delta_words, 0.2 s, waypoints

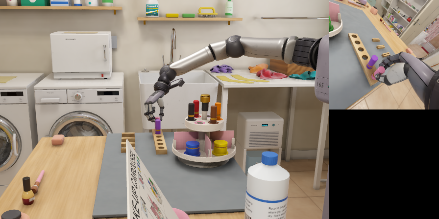R -27 410 1401, 18 95 -26, -82 0 -57, 20, tips 13 24 104, 20 56 105, 5 57 104, -8 34 55. Base. Camera 486, 0 26 97, 100 -1 0

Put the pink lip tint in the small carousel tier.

R right 0 close 6t500502500i500495500m500497500r500500500 B500500500
